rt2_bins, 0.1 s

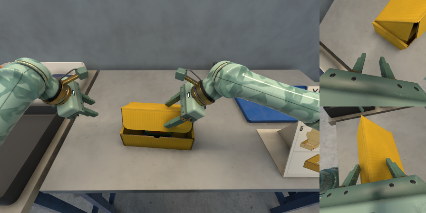R 465 -31 152, 14 64 -75, 99 -6 13, 75. L 497 235 147, 42 -26 -87, -87 -39 -30, 40. Base. Head 0 46. Camera 147 0 515, 70 0 -72, 0 -100 0

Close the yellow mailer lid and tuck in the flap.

0 129 128 127 127 118 128 103 128 128 128 128 128 128 161 128 128 128 128 128
